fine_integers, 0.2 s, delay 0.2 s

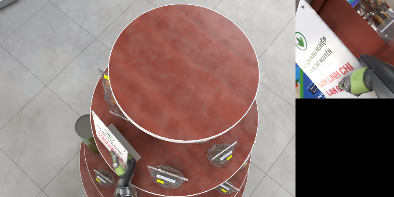R 378 -470 1129, 80 59 0, 59 -80 2, 0, tips 15 43 112, 25 58 112, 6 56 114, -12 54 112, -28 54 98. Camera 143 -573 2289, 34 -2 -94, -7 -100 0
37764,-46952,112863,-18539,-6345,-18749,0,1548,4294,11194,2463,5776,11161,639,5614,11382,-1219,5378,11169,-2769,5412,9827

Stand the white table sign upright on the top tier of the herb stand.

37723,-46972,116390,-18542,-6358,-18742,0,2409,8114,8761,2145,3684,10160,553,4581,10878,-1193,4633,10875,-2762,5396,9851
